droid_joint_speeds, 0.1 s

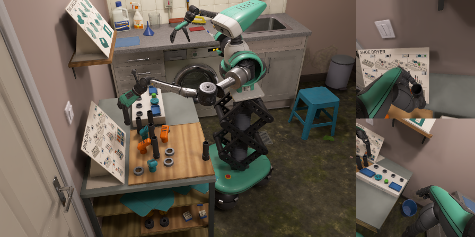R joints 84 114 -45 131 -69 72 -153, 341 -346 360, 1 20 -98, 100 0 1, 96, tips 15 -12 123, 21 106 124, 4 106 125, -13 107 122, -28 104 102. L joints 90 41 -76 70 61 -56 72, 725 219 224, 23 -41 -88, -88 -48 0, 16, tips 15 -25 124, 15 -68 125, 7 -44 66, -10 -41 59, -22 -41 54. Torso joints 257. Base. Camera 503 1637 1118, -4 -81 -58, -99 9 -6

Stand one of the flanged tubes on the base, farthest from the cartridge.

[-0.01, 0.01, -0.03, 0.01, -0.01, -0.02, 0.00, 0.00, 0.000, 0.000, 0.000, 0.000, 0.000, 0.000, 0.000, 0.000, 0.000, 0.000, 0.000, 0.000, 0.000, 0.000, 0.000, 0.17, -0.18, -0.25, 0.35, -0.11, -0.16, 0.47, 0.99, 0.000, 0.000, 0.000, 0.000, 0.000, 0.000, 0.000, 0.000, 0.000, 0.000, 0.000, 0.000, 0.000, 0.000, 0.000, 0.007, 0.000, 0.000, 0.00]
